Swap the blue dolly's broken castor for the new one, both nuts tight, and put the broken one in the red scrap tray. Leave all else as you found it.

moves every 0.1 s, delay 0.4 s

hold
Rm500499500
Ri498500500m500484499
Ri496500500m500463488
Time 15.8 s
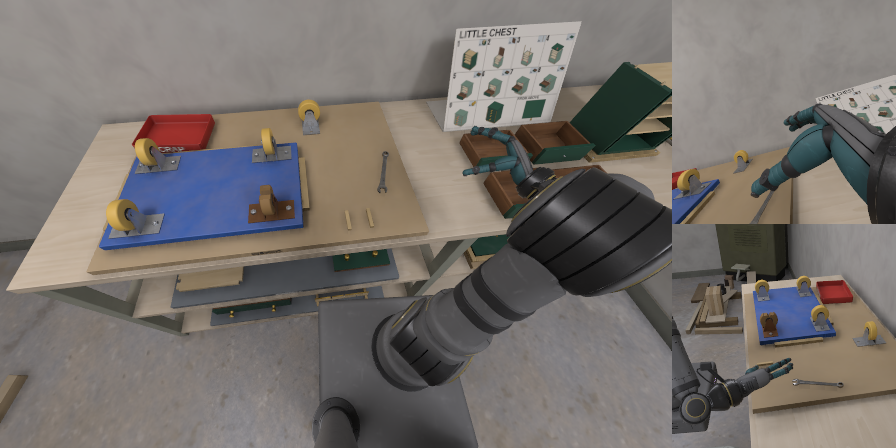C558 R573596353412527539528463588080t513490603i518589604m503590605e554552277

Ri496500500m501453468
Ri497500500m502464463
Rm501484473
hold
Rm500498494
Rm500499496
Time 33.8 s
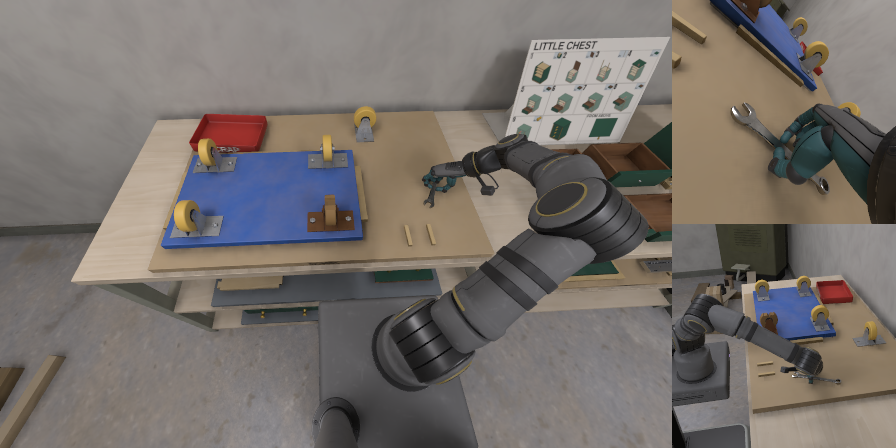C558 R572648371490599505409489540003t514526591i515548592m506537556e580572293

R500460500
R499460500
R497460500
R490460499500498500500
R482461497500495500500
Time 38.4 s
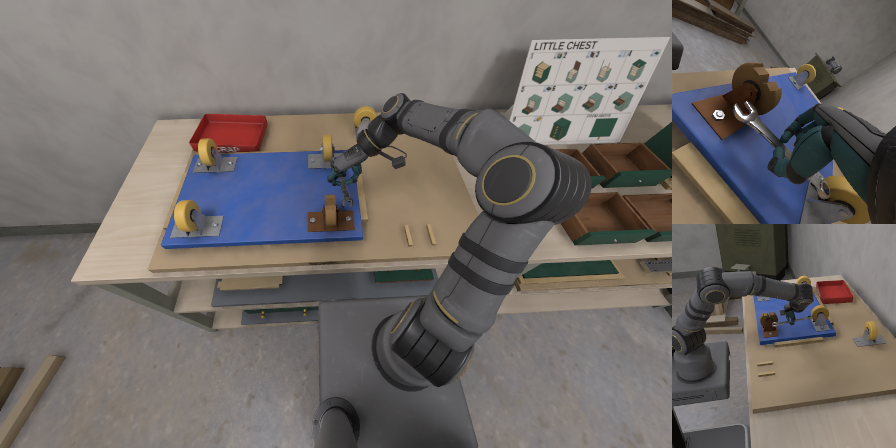C558 R505631359489599497403489478003t515527590i515548592m506538553e558562298

hold
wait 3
R499501500500497500500
R498503500500493501500
R496506499500490501500
R496508499500488501500
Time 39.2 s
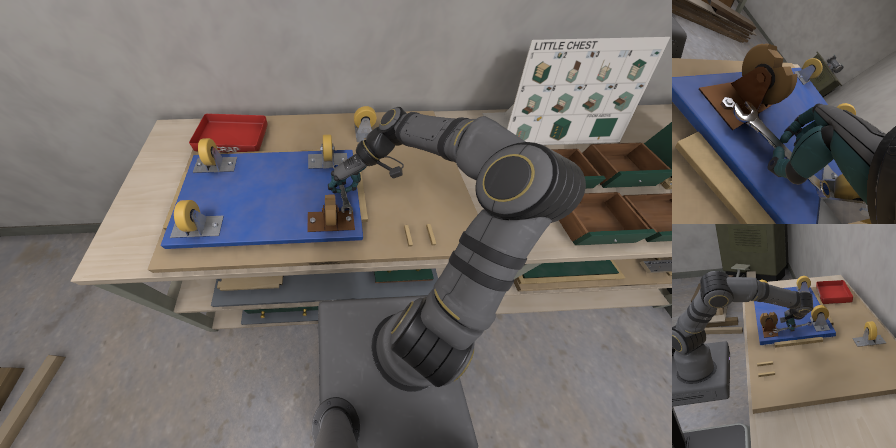C558 R505637359489599497403489478003t515527590i515548592m506538553e560564301

R497508499500491500500
R498507499
hold
hold
hold
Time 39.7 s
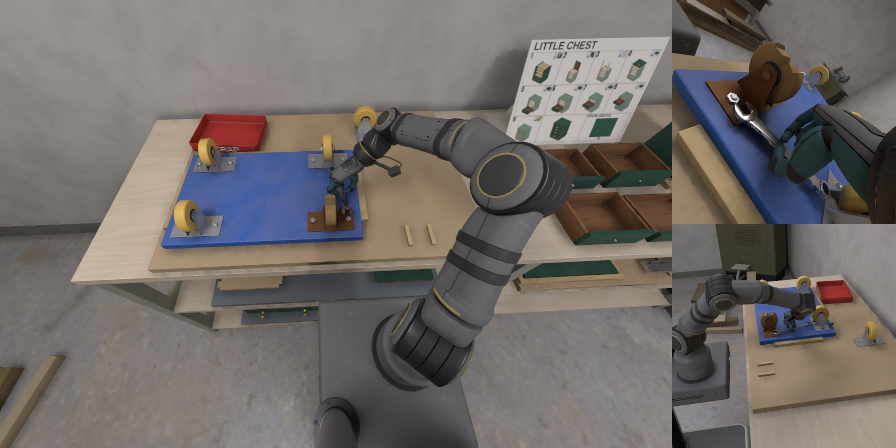C558 R504639358489599496407488466003t515527590i515548592m506538553e560567304

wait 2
R501500500
R501500499
R501500497
R501500496t499504498i501495498m500500499
R501500495
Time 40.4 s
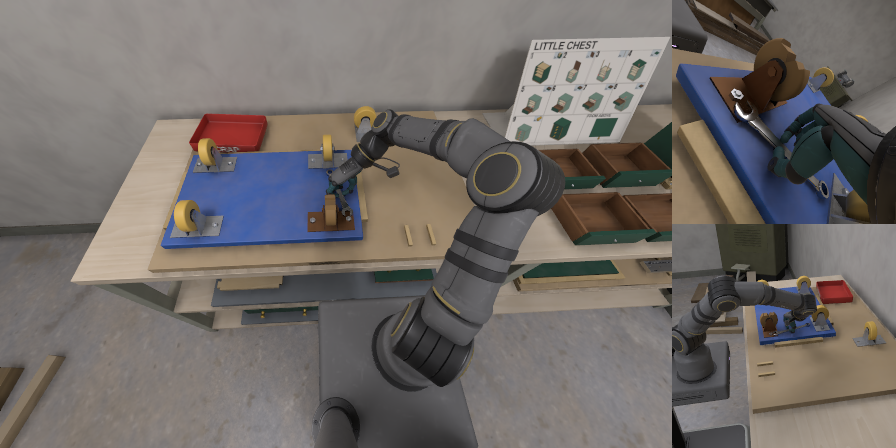C558 R503641358489599496407488464003t515527590i515548592m506538553e560568306

R501500495
R501500494500499500500
R501500494
R500499500500500500500
R500500501
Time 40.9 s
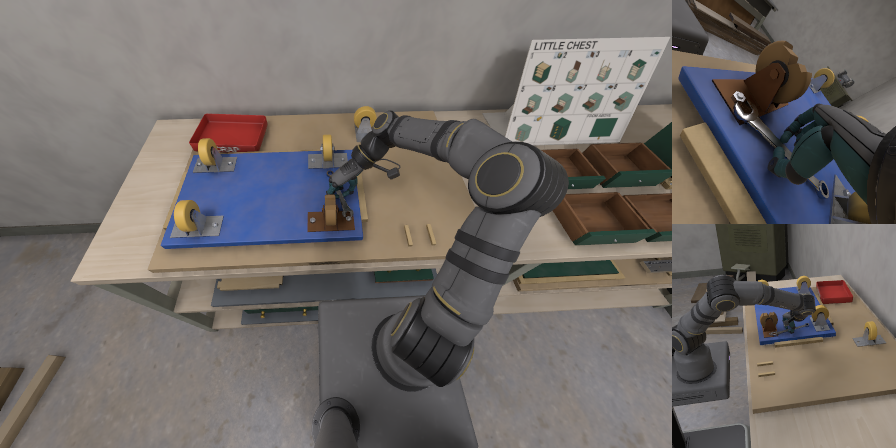C558 R503641357489599496407488464004t515526590i516548592m506538553e560567305

R500500502
hold
hold
hold
R501500501
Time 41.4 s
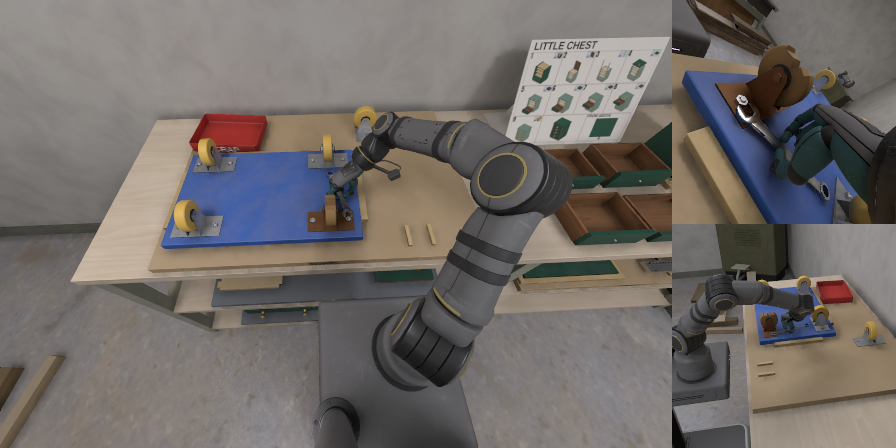C558 R504640356489599496407489464004t513526591i516548592m506538552e560567304

R501499502500499500500
R500498504
R499499504
R499500503500499500500
R500502501
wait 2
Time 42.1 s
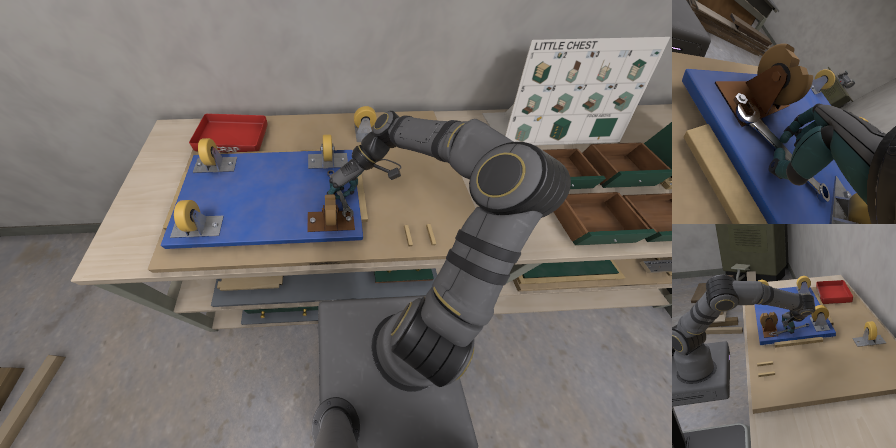C558 R504640357489599496408489464004t513526591i516548592m506538552e560567305

R500501500
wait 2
R500501499500499499500
R499502498500497499500
R499502497500496500500
R499502496
R500502494500498500500
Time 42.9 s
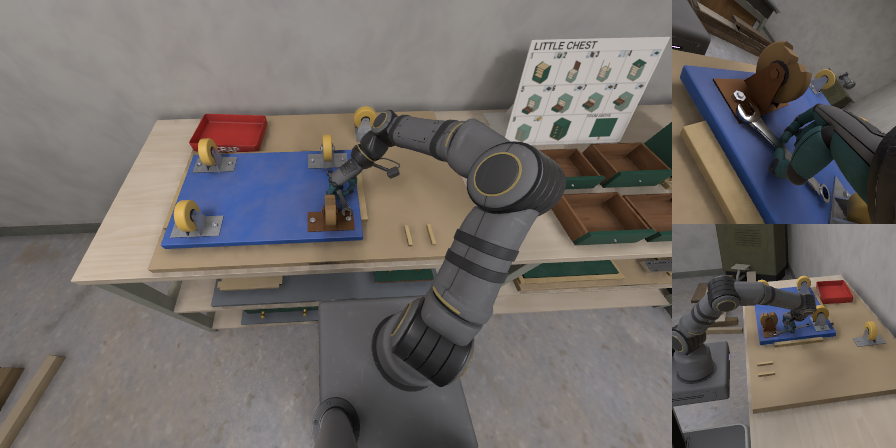C558 R503641358489599496408488463004t513526591i516548591m506538552e560568306

R500501494t501505498i500497499
R501501493
R500500501500500500500
hold
hold
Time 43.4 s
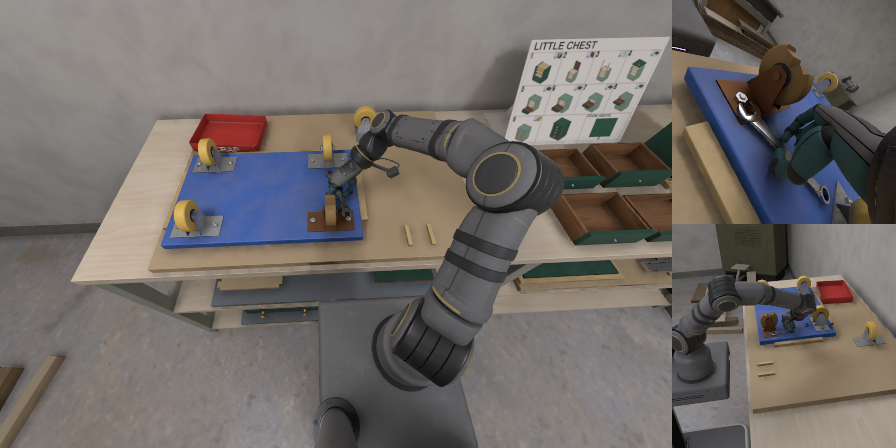C558 R503641356490599496409489459004t514526590i516548591m506538552e560568306

hold
R500501500
hold
R499501500
R499500501
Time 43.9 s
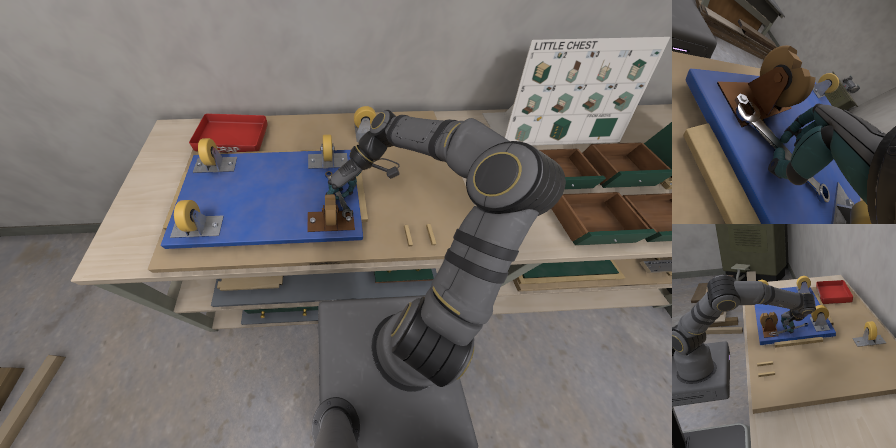C558 R503641356490599496409489459004t514526590i515548592m506538552e560568306

R499500502
R500499504499503500500
R501499504499505501500
R501501503
R501502501500503500500
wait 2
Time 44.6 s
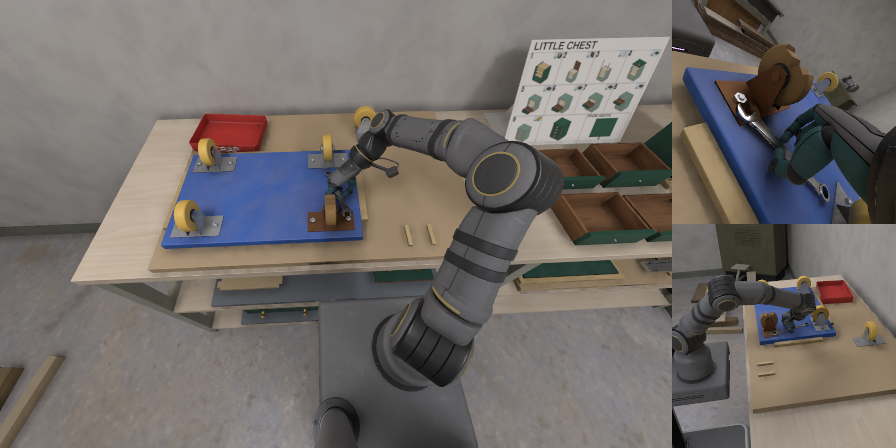C558 R503640357490599495409489461004t514526590i515548592m506538552e559568306

R500502501500500500500
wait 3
R501502500500501500500
R501502499501503500500
R502502498
R502502497t502505498
R501502496
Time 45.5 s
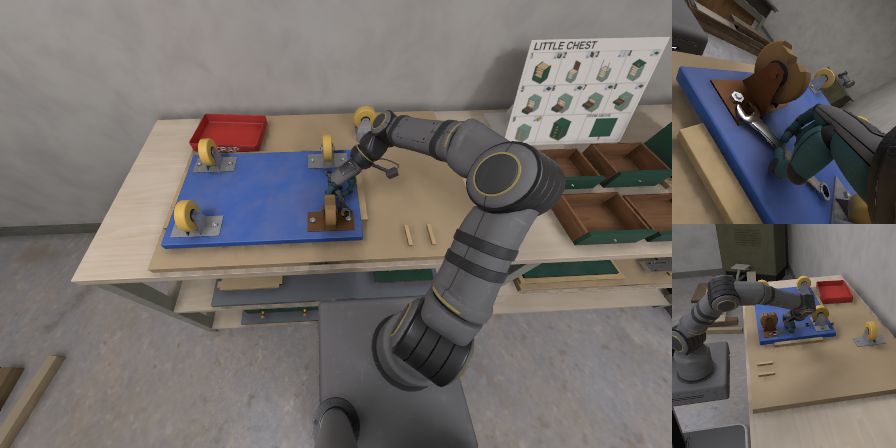C558 R503641358489599495408488464004t514526590i515548591m506538552e560568306

R501502495
R500500500
R499501501
hold
hold
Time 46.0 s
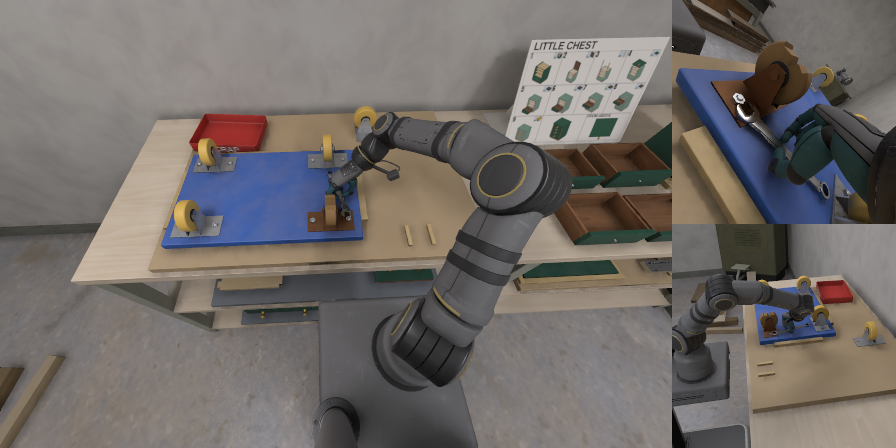C558 R503641357489599497407489466004t514526590i515548591m506538552e560567304

R500501500
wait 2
R499501501
R499500502
R499500503
R500499504500499500500
R501500503
R501502502
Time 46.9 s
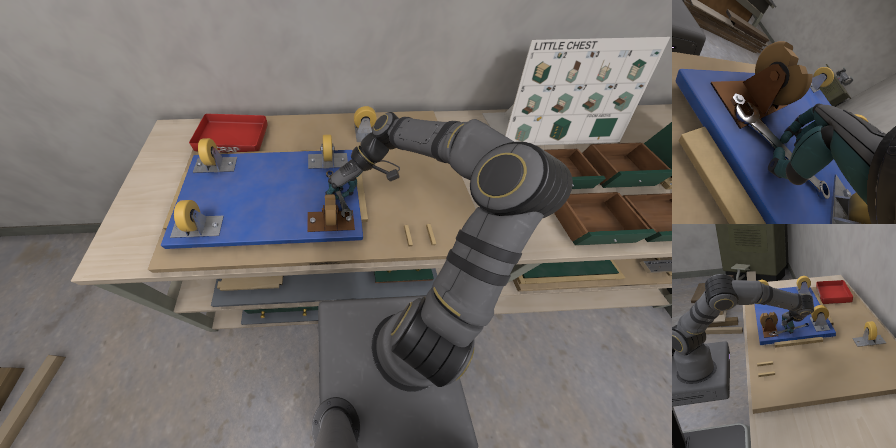C558 R503641357489599496407489466004t514526590i515548591m506538552e560567304

R501503500500499500500
hold
hold
hold
hold
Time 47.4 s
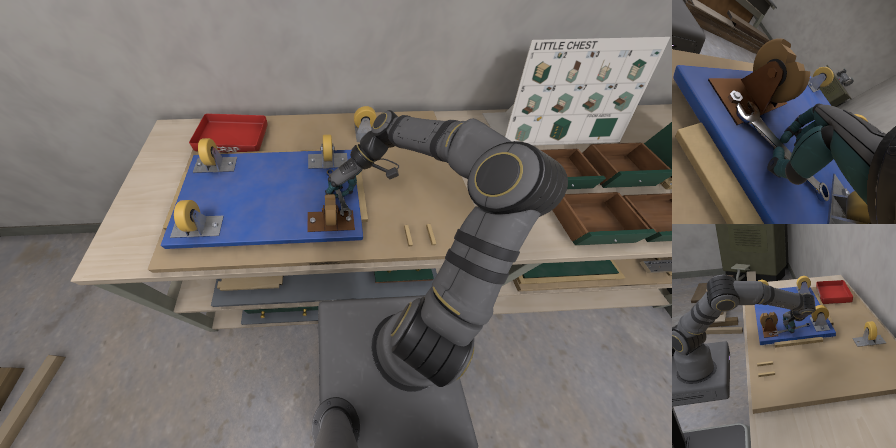C558 R503641358489599496407489465004t515526590i515548592m506538552e560567305

R501502500500499499500
R502501501499496499500
R503500501499494499500
R502501501
R501502500
R501502498
R501502497
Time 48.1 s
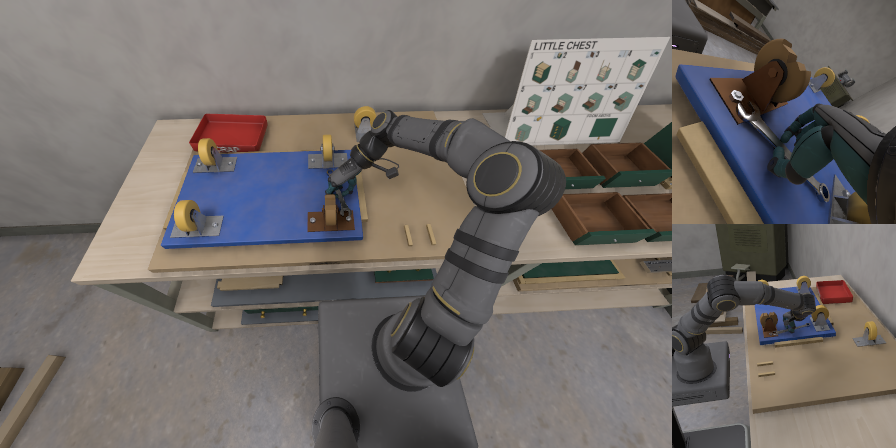C558 R503641358490599496408489463004t515526590i515548591m506538552e560568306

R500500500
R500501502
hold
hold
hold
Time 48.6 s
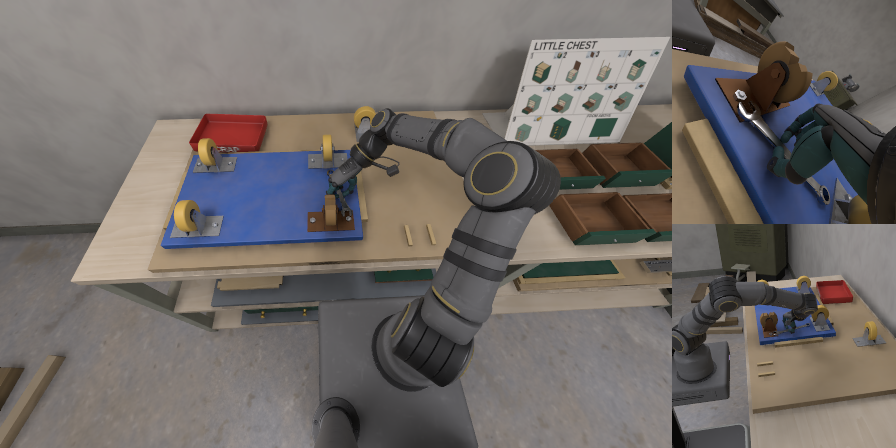C558 R503641358490599495409489460004t515526590i515548591m506538552e559569307

hold
R501501501
R501500501
R501500501501498501500
R501500501501495501500
R501501501
R500503500
hold
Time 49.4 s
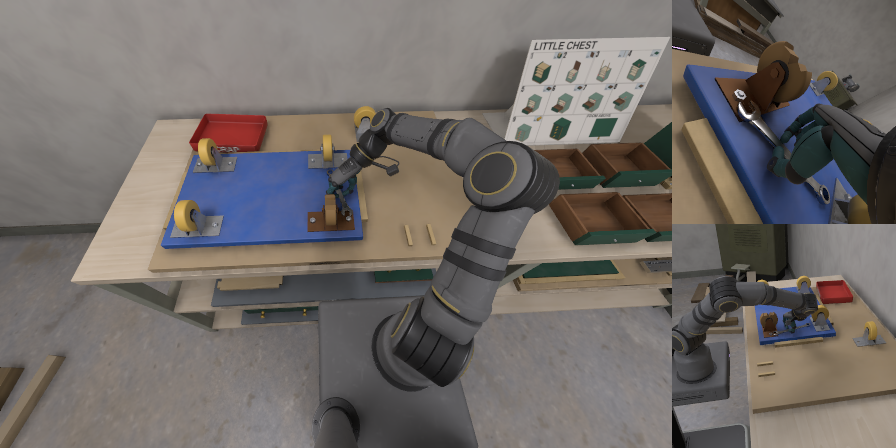C558 R503641358490599495409489460004t516526590i515548591m506538552e559569307

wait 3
Rt499505498
hold
hold
R500502499500499500500
R499502498500498500500
R499501497500497500500
R499501495
R500501494
R500502494
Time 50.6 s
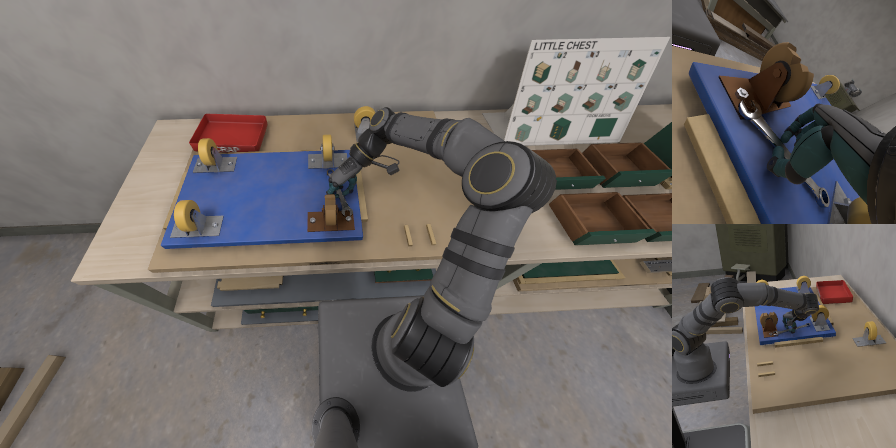C558 R503641358490599495411489456004t516526590i515548591m506538552e559570308

R501502494
R502502494
R502501493
R502502493
R501502494
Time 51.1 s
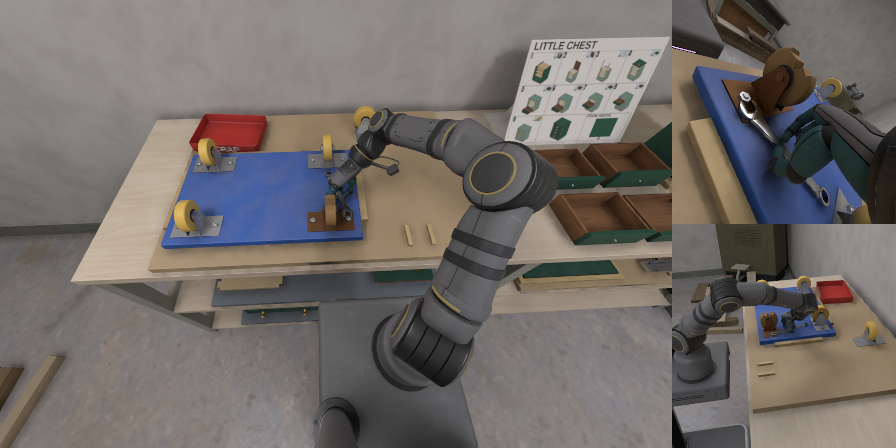C558 R503641357490599495412489453004t516526590i515548591m506538552e559569307

R501502495
R501502496
R501502497
hold
Rt499505498i501496499
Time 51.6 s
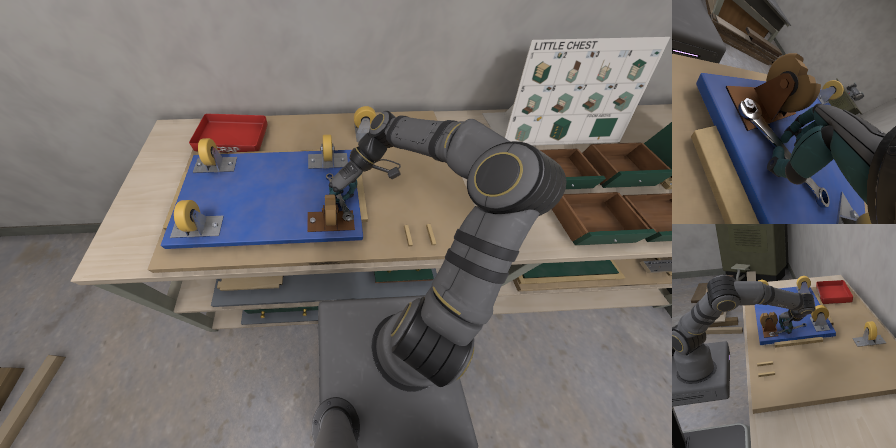C558 R503641354490599495412489453004t515526590i515548591m506538552e560568305

hold
hold
R500499500
hold
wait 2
R501500500t499503498i500498499
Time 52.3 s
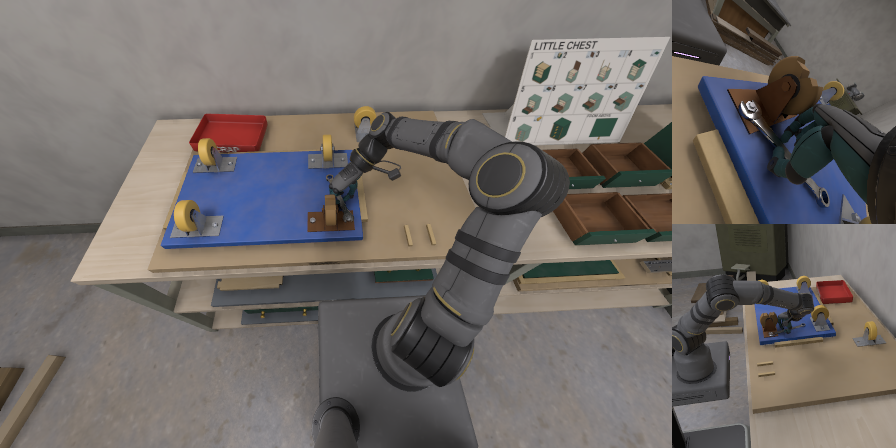C558 R504641353490599495412489453004t515526590i516549591m506538552e560567305

Rt500501500i500499500
Rt500499500i500501500
Rt500498500i500502500
Rt500497500i500503500
Rt500497500i500503500
R500500500i500504500
hold
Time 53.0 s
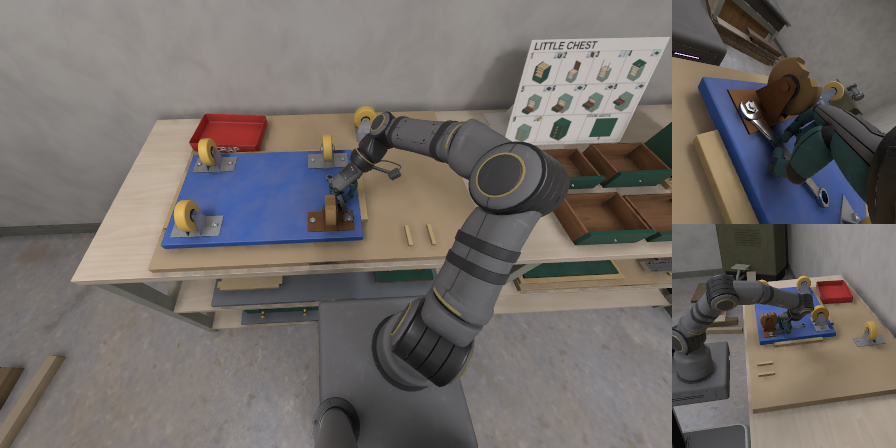C558 R504640353490599495412489453004t515526591i515549592m506538552e560567305

R499500501500501500500
R498501503500503499500i500502500
R497503507501507498500
R496503513501511497500t500501500m500499502
R494503519502513496500m500499506
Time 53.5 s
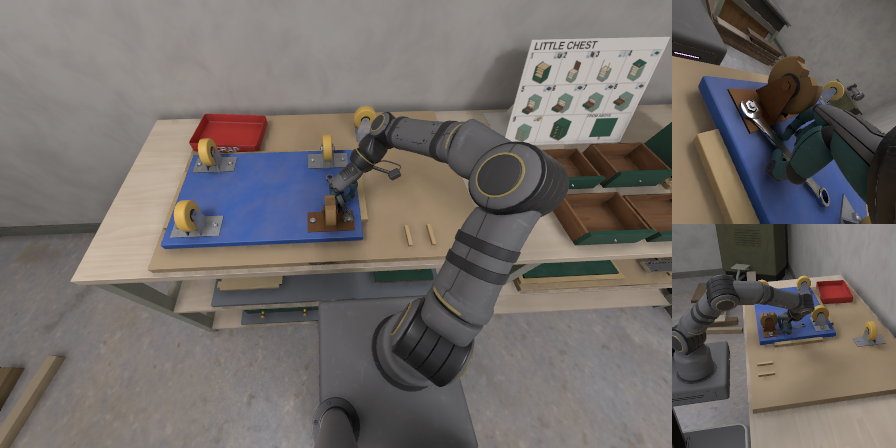C558 R504641353490599495412489453010t515523590i515553592m506538552e560567305

R491502525502509496500i499500500
R490502528502505496500
R491501526501501497500t499500501
R493501520
R494501511501497499500t498499501
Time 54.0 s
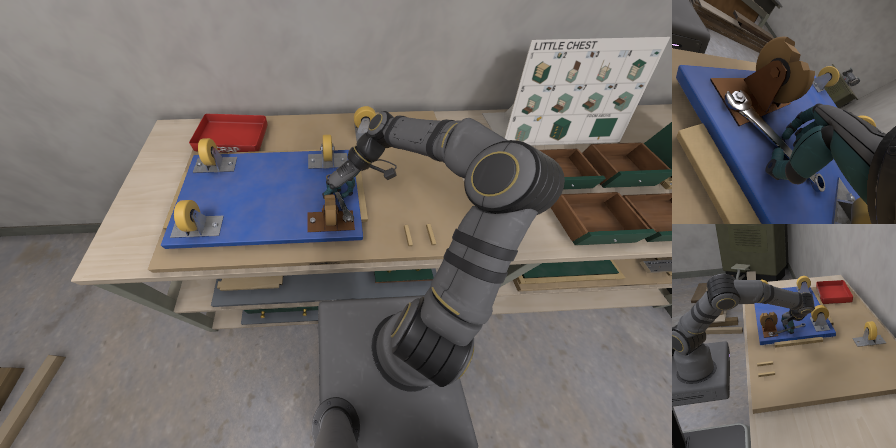C558 R502642358493600497407493465009t515524590i515555592m506536556e559567305

R494501503501495500500
R492501498501492500500
R490501496500490500500t499499501
R489501494500488500500
R488502493500487500500
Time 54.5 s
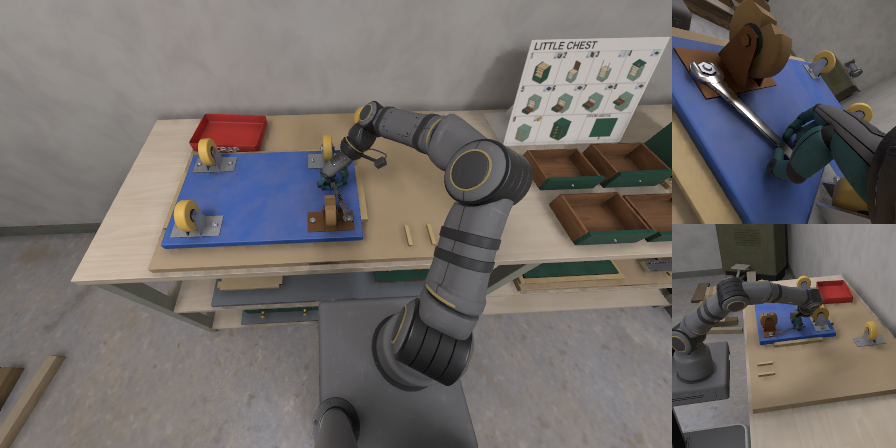C558 R498642367497600499406497465008t515525590i515554591m506537558e555571311

R486502492499487500500
R485503491499487500500
R486503491499488501500t500503499
R490502491499491501500
R496502489
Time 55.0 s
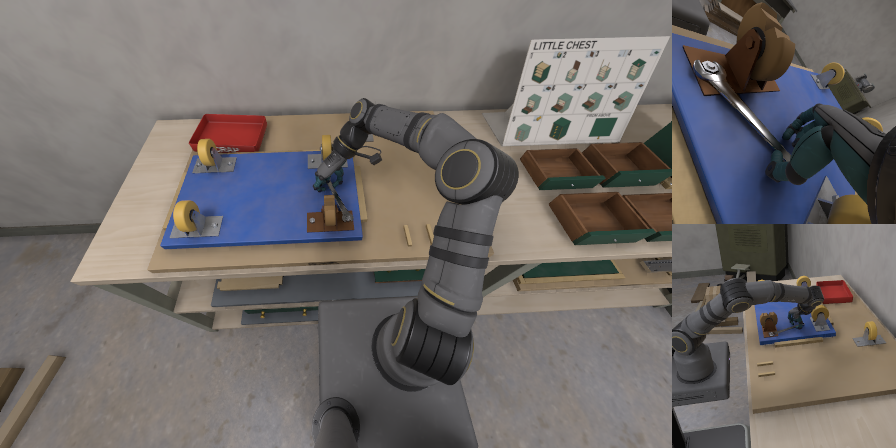C558 R495641365497600499412497452011t514522591i515555592m506537558e552573314

R503502486498498502500t500504499
R510501481497500504500
R514501479496502505500t502505499
R513501481497502505500
R510501485t503505499
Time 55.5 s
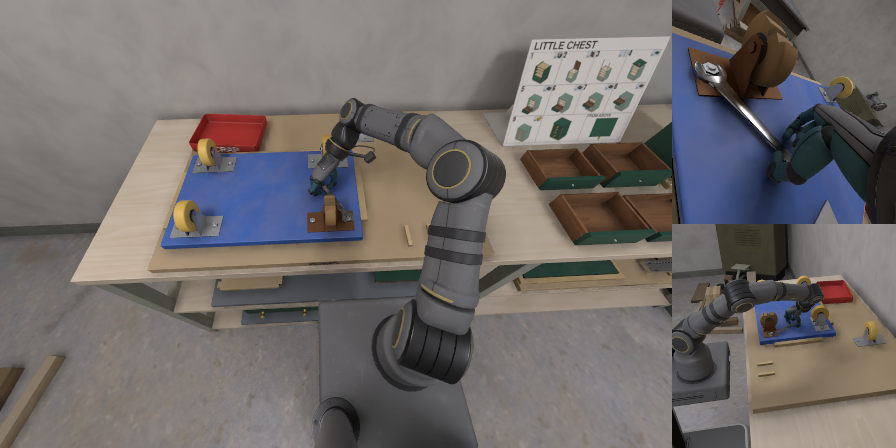C558 R492642362497600498419496441011t513522591i515555592m506537558e550575316

R505501491498500502500
Rt504504500
R500501497t504504500
hold
R500501497
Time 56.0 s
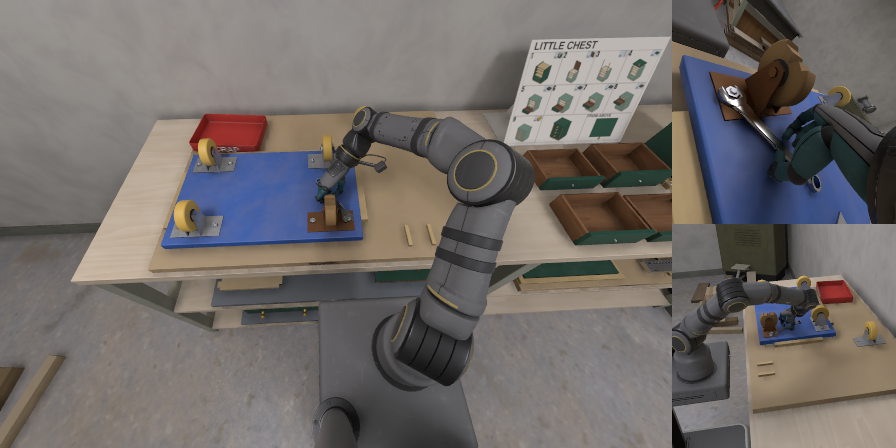C558 R497641356491599495419490443009t513524590i515555592m506537558e555572311

Rt503504499
hold
Rt503504499
hold
R500500499500501500500t503503499
R501499501500504500500
R500499506501506499500
R494499515502506497500
R489499522503505495500t500502499
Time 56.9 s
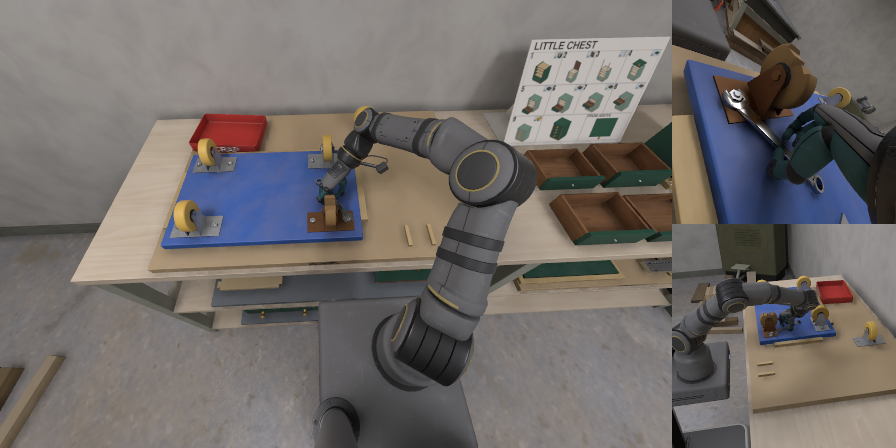C558 R497641355491599493419489443008t515524590i515555592m506537558e556571311

R488499523503503495500t499501500
R491500518503501496500
R495500511t498500500
R498500504501500499500t498498501m500500501
R500499501m500500502
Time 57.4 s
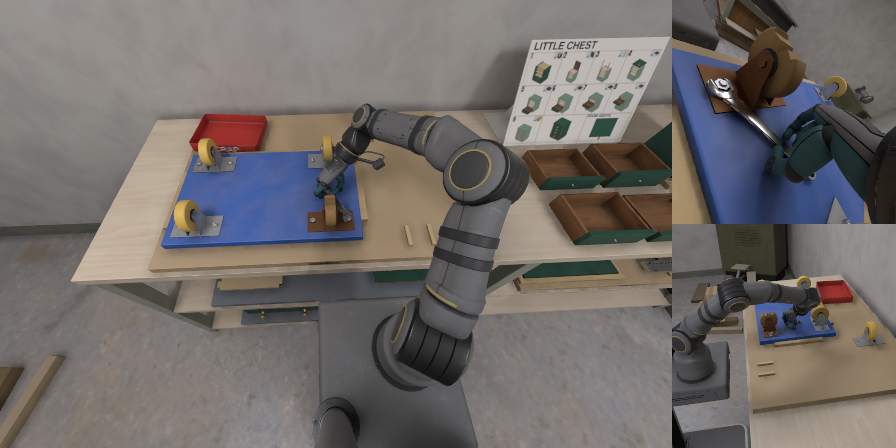C558 R495641360494600496414493449006t517526589i515555592m506537558e554572312

hold
Rm499500502
Rm499500502
hold
R500500500
R498500499500498500500m500500501
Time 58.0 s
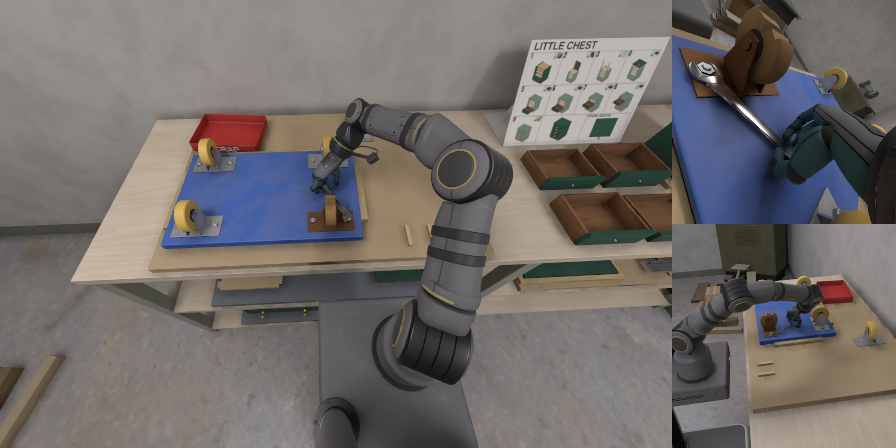C558 R494641364497600498414497449008t515525590i515555592m505536561e551574315

R497500498500496500500
R495499496500494500500
R493499495500492500500
R492500495500491500500
R492500494500491501500
R492500494500493501500t499501500
R493500495500495500500t499502500
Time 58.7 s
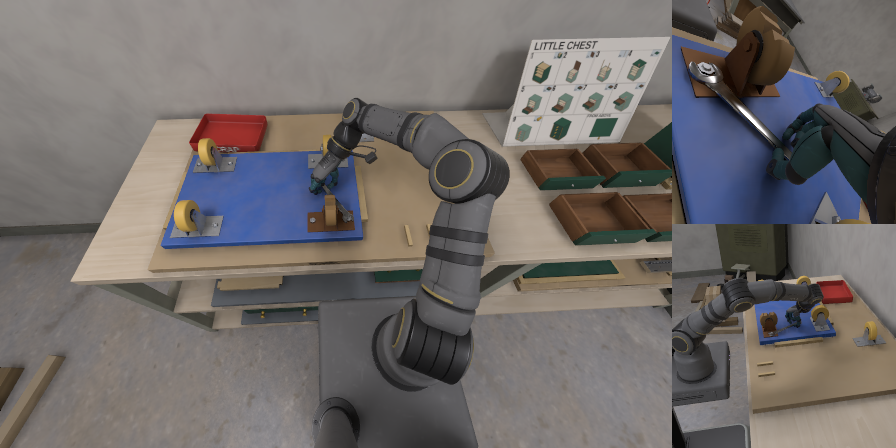C558 R492641363497600498416497445009t515524590i514555592m505536562e550574315

R496501497500497500500
R497501498t499503499
Rt499504499
hold
Rt499505499
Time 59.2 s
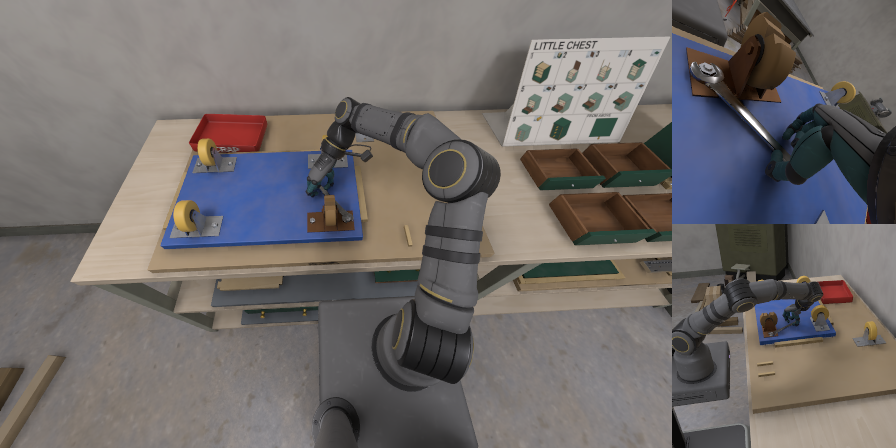C558 R490641362497600498423497437011t515522591i514555592m505536562e548576316

hold
Rt499506498
R500500499500501500500
R503500500499504500500t499507498
R508500497499507501500t500507498
R515500490498508503500
R519499484497507505500
R518499481496504505500
R514499484497502504500t501502500
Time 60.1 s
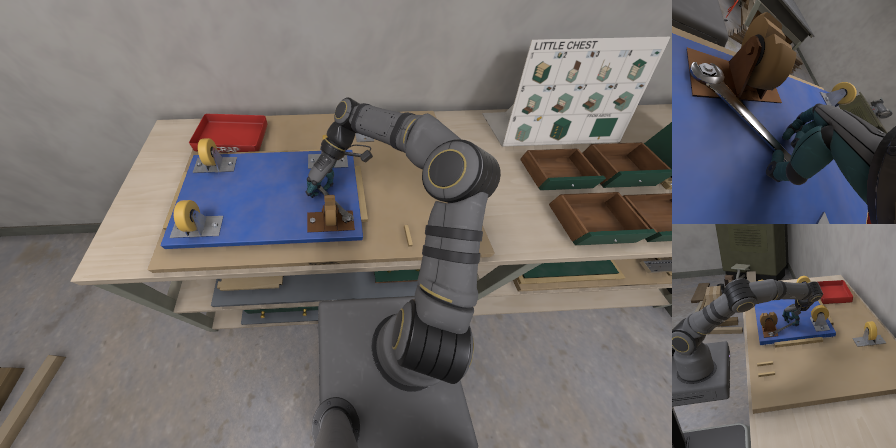C558 R490641361497600498422496437010t514523590i514555592m505536562e548576316

Rt501501500
Rt502500500
Rt501499500
Rt501499501
Rt501498501
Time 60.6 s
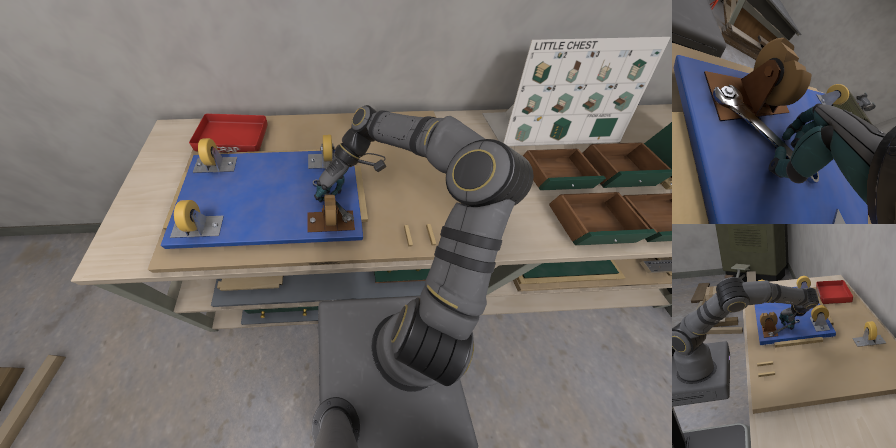C558 R497641356491599495418490444005t514527589i514555592m505536562e555571311

hold
Rt500498501
hold
Rt499499500
Rt499504500i500495500
Rt500505500i501495500
Rt500504500i501495500
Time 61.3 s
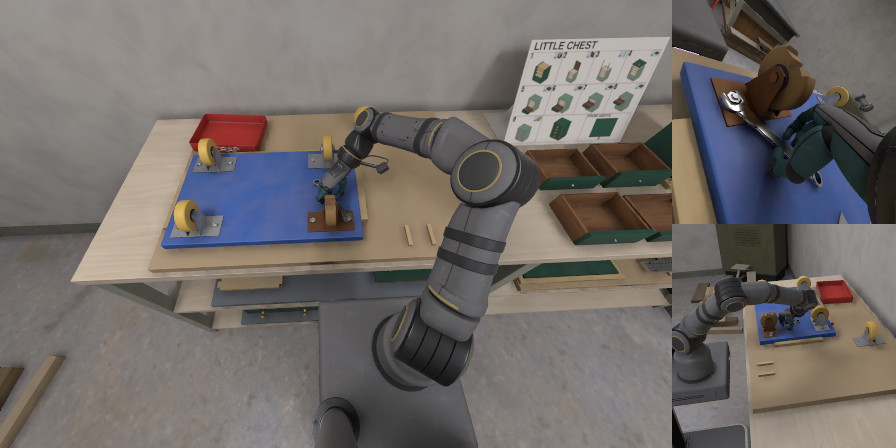C558 R497641355491599494418489444007t515525590i514555592m505536562e556571310

Rt500498500i501495500
Ri500497500
Rt500500499i500498499
Rt500504497i500497497m500500498
Rm500500497
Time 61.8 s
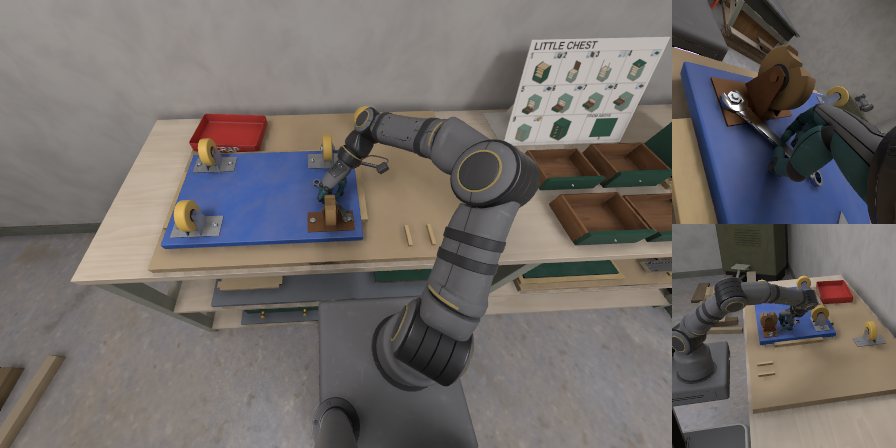C558 R497641355491599494418489444003t515528591i515551592m505536562e556571310

Rt501505499i501497499
Rt501505499i501496499m500500497
hold
Rm500500497
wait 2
R500500501m500500498
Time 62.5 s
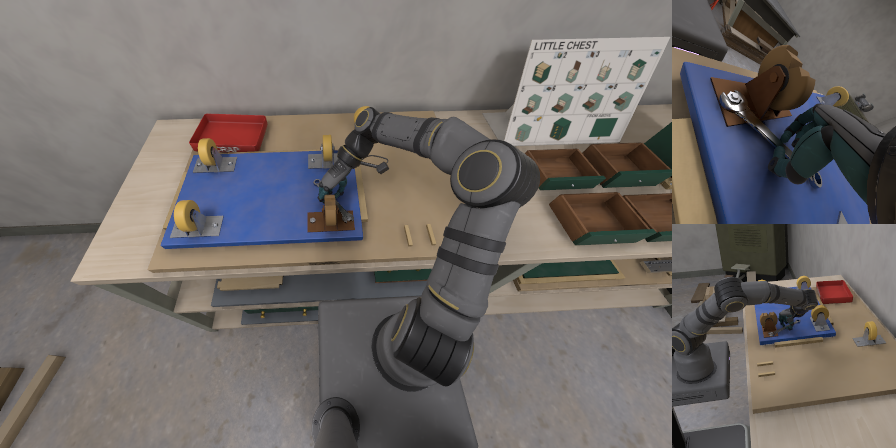C558 R497641355491599494418489444002t515527590i516549592m505536559e556571310

R499500503
R498499507
R496498511m500501498
R496496513
R497493512
R505489508
R513488504500503500500
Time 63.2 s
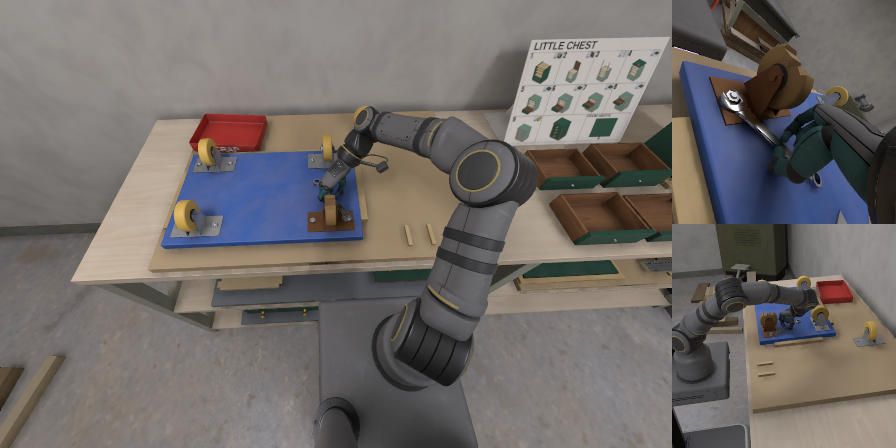C558 R497641355491599494418489444002t515527590i516549592m505536555e556571311

R520490502500509500500
R522493501500516500500i501495497
R521496500500521500500
R519498500500523500500
R518499500500523500500t500504498i500495498
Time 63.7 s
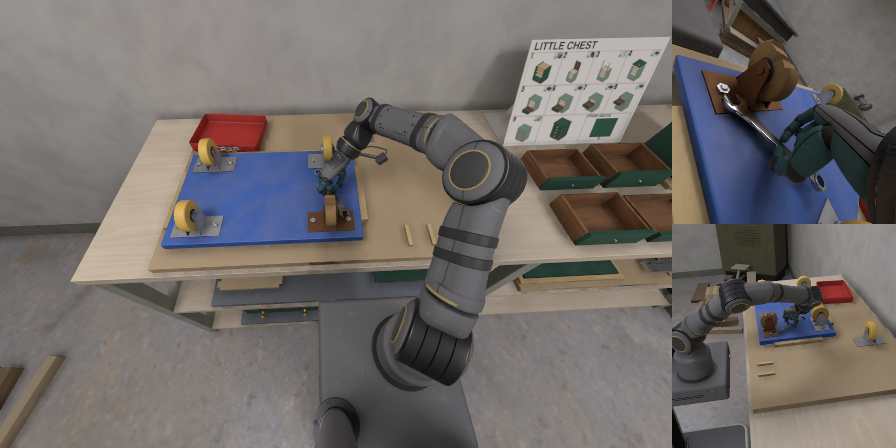C558 R498638360491599494417489445002t515528590i516549592m505537553e555573312

R517500500500523500500
R516501500500522500500t499499501i499501502m500499509
R511501500500516500500t499502502i500499502
Rt499503502
Rt500504501
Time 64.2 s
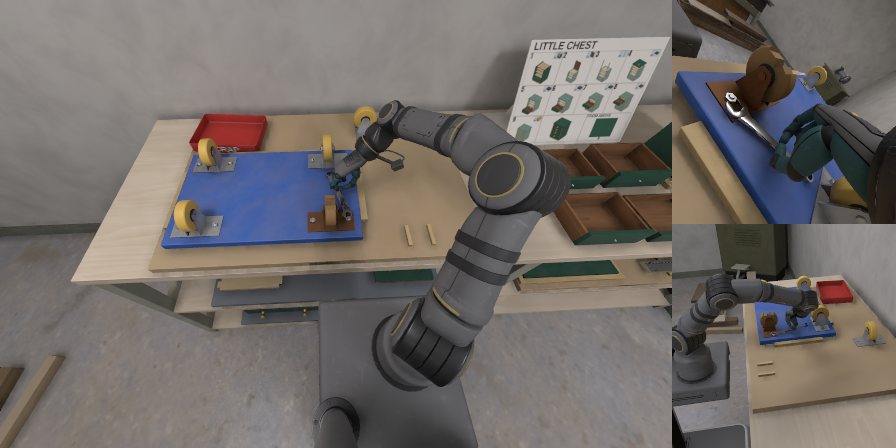C558 R506636360489599497405489471000t516531589i517544589m505537553e560566303

Rt500502500i500499500
R499500500500499500500t500500499i500499499
R497501499500496500500t500496500i499503499
R493502497500492500500t500491500i499510500
R488503495500488500500t500489501i499513500
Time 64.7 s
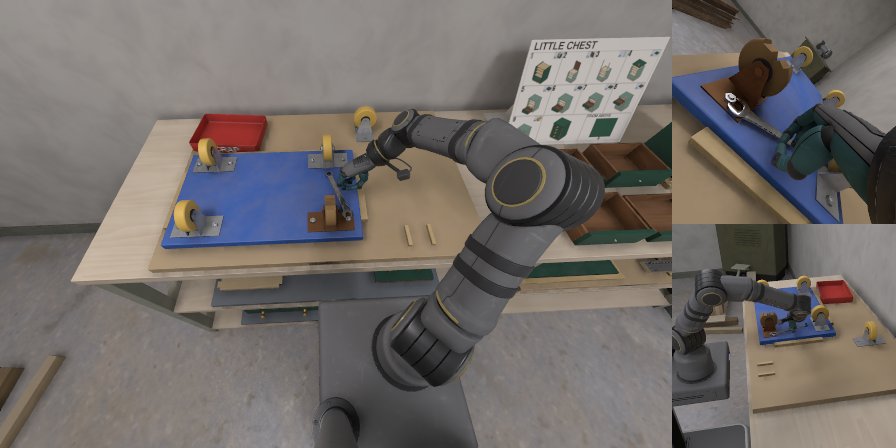C558 R510636360489599499401489491000t514534591i516544592m505536562e561562297

R484504494500485500500i499510500
R485504494500486500500t500495500
R489503495500489500500
R494501497
R497500499500497500500
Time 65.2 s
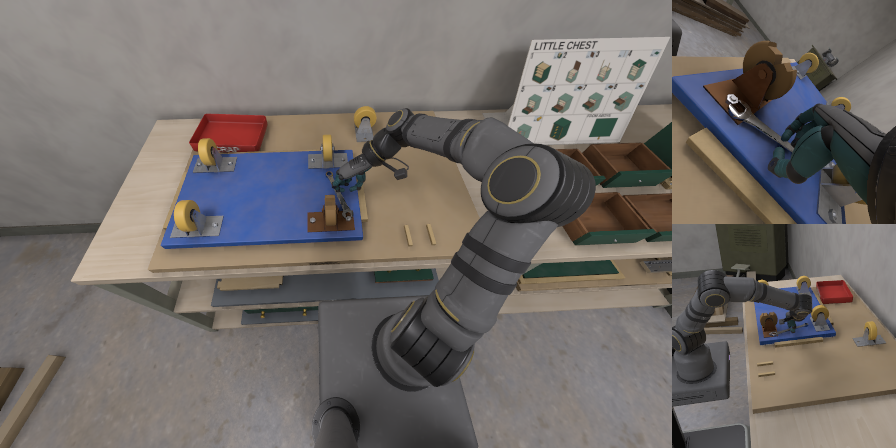C558 R507637359489599498402489481007t514525591i515554592m505536562e561563299

hold
hold
hold
hold
hold
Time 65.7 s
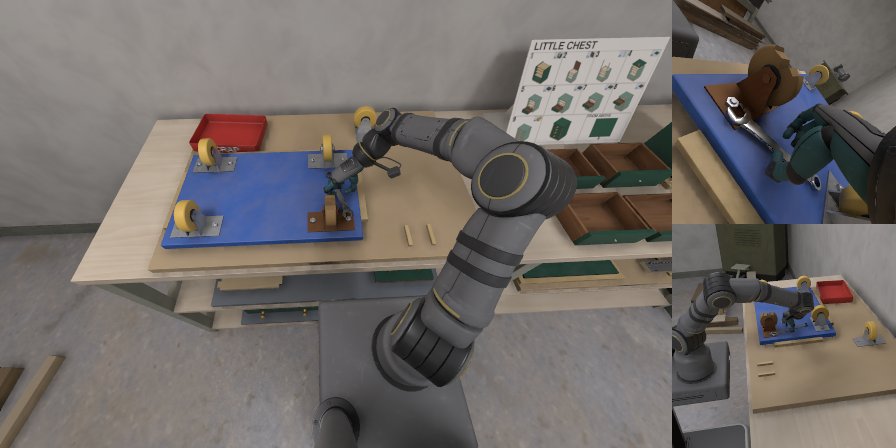C558 R503638358490599497405489469012t514522591i515557592m505536562e559565303

R500501499
R500503498500499500500
R499505498500498500500
R499507498
R499506499
R500505499
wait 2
